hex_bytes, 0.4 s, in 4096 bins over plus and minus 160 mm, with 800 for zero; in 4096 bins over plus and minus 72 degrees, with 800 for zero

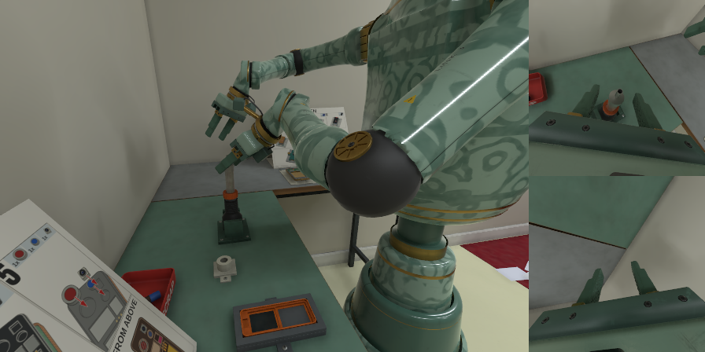R -157 138 797, -56 83 0, -52 -35 -78, 50. L -92 179 603, -69 64 34, 43 0 90, 60. Base. Camera 374, -1 33 94, 100 2 0

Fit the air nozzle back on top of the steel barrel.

8008008008008008008BF800800800800800800746800800800
